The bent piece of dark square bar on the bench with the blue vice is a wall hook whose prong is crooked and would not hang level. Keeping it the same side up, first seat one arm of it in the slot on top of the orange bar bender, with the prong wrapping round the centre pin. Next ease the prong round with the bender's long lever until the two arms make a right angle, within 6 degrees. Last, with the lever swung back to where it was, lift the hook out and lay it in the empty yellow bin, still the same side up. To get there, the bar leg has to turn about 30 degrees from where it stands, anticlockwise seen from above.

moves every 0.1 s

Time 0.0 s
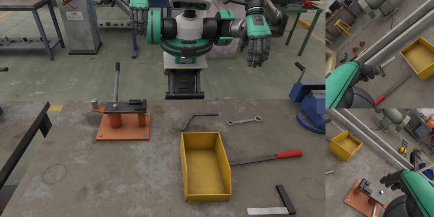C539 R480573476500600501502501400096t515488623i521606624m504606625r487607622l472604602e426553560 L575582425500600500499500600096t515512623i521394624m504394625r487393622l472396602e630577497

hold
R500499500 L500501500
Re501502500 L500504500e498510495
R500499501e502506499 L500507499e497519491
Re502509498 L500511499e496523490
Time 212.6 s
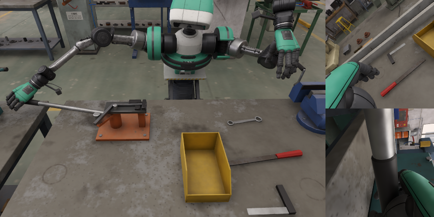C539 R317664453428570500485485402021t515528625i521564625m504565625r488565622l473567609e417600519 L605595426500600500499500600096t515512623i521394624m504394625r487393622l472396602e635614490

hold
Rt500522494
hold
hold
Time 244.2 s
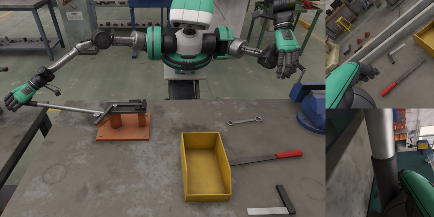C539 R317663450427569497487483402020t517529624i521564625m504565625r488565622l473567609e417603517 L605594427500600499499500600096t515512623i521394624m504394625r487393622l472396602e635614490

hold
hold
hold
hold
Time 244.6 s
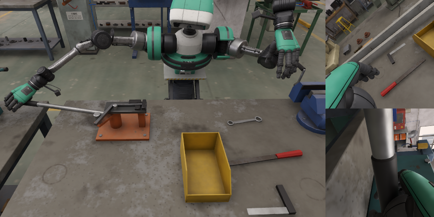C539 R317663450427569497487483402020t517529624i521564625m504565625r488565622l473567609e417603518 L605594427500600499499501600096t515512623i521394624m504394625r487393622l472396602e635614490

R503500485
hold
hold
hold
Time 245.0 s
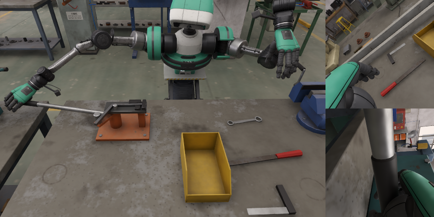C539 R317663450427569497487483402021t517529624i521564625m504565625r488565622l473567609e417603517 L605594427500600499499501600096t515512623i521394624m504394625r487393622l472396602e635614490

hold
hold
hold
hold
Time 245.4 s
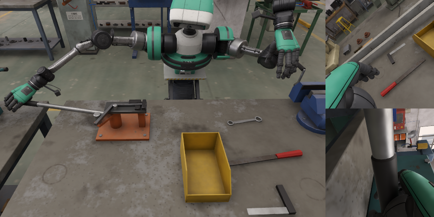C539 R317663450427569497487483402021t517529624i521564625m504565625r488565622l473567609e417603518 L605594427500600499499501600096t515512623i521394624m504394625r487393622l472396602e635614490

hold
hold
hold
hold
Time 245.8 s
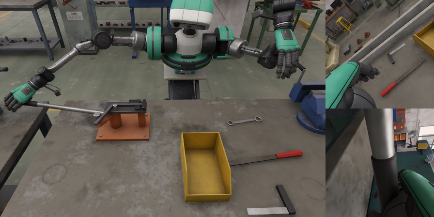C539 R317663450427569497487483402021t517529624i521564625m504565625r488565622l473567609e417603518 L605594427500600499499501600096t515512623i521394624m504394625r487393622l472396602e635614490

hold
hold
hold
hold
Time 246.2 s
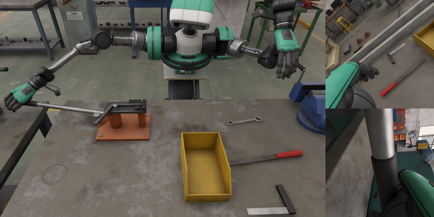C539 R317663450427569497487483402021t517529624i521564625m504565625r488565622l473567609e417603518 L605594427500600499499501600096t515512623i521394624m504394625r487393622l472396602e635614490

hold
hold
hold
hold
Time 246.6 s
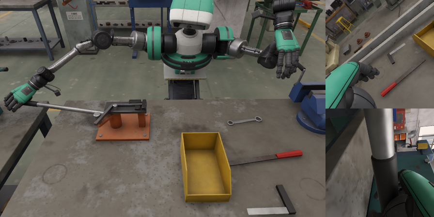C539 R317663450427569497487483402021t517529624i521564625m504565625r488565622l473567609e417603517 L605594427500600499499501600096t515512623i521394624m504394625r487393622l472396602e635614490

hold
R503500485t498524493
hold
hold
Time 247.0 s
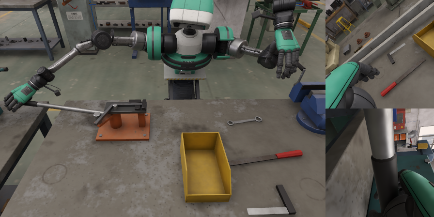C539 R317663450427569497487483402020t517529624i521564625m504565625r488565622l473567609e417603517 L605594427500600499499501600096t515512623i521394624m504394625r487393622l472396602e635614490

hold
hold
hold
hold
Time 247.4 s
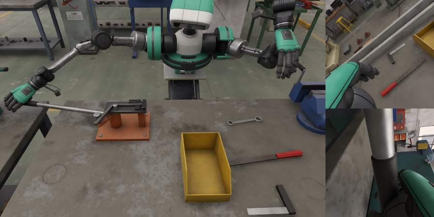C539 R317663450427568497487483402020t517529624i521564625m504565625r488565622l473567609e417603517 L605594427500600499499501600096t515512623i521394624m504394625r487393622l472396602e635614490

hold
hold
Rt498524494
hold
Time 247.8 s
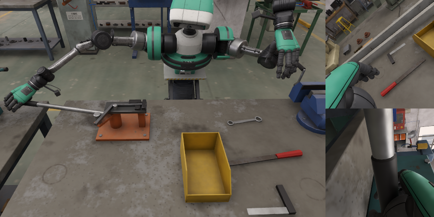C539 R317663450427568497487483402020t517529624i521564625m504565625r488565622l473567609e417603517 L605594427500600499499501600096t515512623i521394624m504394625r487393622l472396602e635614490

hold
hold
hold
hold
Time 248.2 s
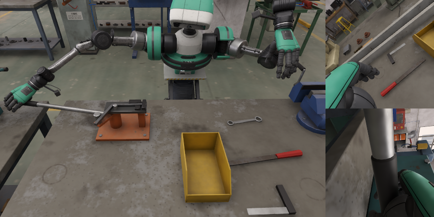C539 R317663450427568497488483402021t517528625i521564625m504565625r488565622l473567609e417603517 L605594427500600499499501600096t515512623i521394624m504394625r487393622l472396602e635614490

hold
Rt498525493
hold
hold
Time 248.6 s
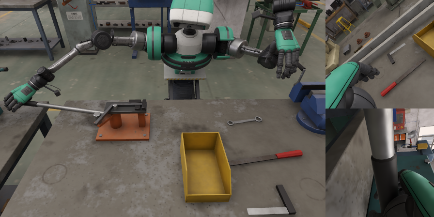C539 R317663450427568497488483402021t517528624i521564625m504565625r488565622l473567609e417603517 L605594427500600499499501600096t515512623i521394624m504394625r487393622l472396602e635614490

hold
hold
hold
hold
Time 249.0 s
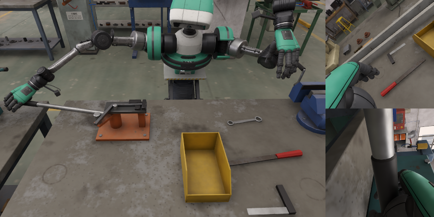C539 R317663450427568497487483402021t517529624i521564625m504565625r488565622l473567609e417603517 L605594427500600499499501600096t515512623i521394624m504394625r487393622l472396602e635614490

hold
hold
hold
hold
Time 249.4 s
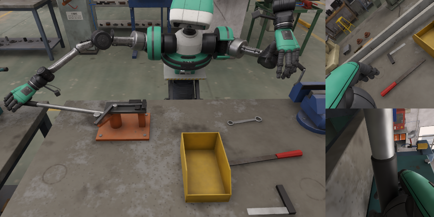C539 R317663450427569497487483402021t517529624i521564625m504565625r488565622l473567609e417603517 L605594427500600499499501600096t515512623i521394624m504394625r487393622l472396602e635614490

hold
hold
hold
hold
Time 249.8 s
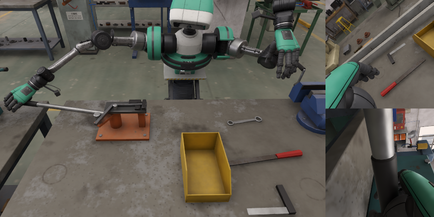C539 R317663449427569497487483402021t517529624i521564625m504565625r488565622l473567609e417603517 L605594427500600499499501600096t515512623i521394624m504394625r487393622l472396602e635614490

hold
hold
hold
hold
